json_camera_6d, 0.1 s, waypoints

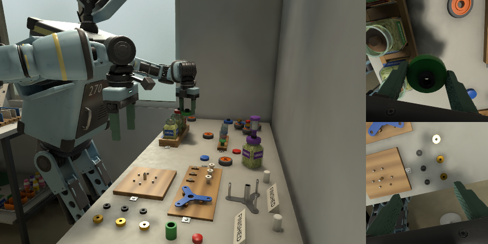R -158 22 728, 0 96 30, -24 29 -93, 80. L 22 -52 1348, 1 96 28, 80 16 -58, 57. Base. Camera 494, 0 -96 -28
{"right": {"position": [-0.158, 0.022, 0.728], "rotation": [0.971, 0.073, -0.226, -0.237, 0.286, -0.928], "gripper": 0.080}, "left": {"position": [0.022, -0.052, 1.348], "rotation": [0.596, -0.226, 0.770, 0.803, 0.158, -0.575], "gripper": 0.057}, "base": [0.000, 0.000, 0.000]}

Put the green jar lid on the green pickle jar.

{"right": {"position": [-0.158, 0.022, 0.728], "rotation": [0.971, 0.065, -0.228, -0.237, 0.276, -0.931], "gripper": 0.080}, "left": {"position": [-0.012, -0.073, 1.390], "rotation": [0.364, -0.261, 0.894, 0.931, 0.104, -0.349], "gripper": 0.046}, "base": [0.000, 0.000, 0.000]}
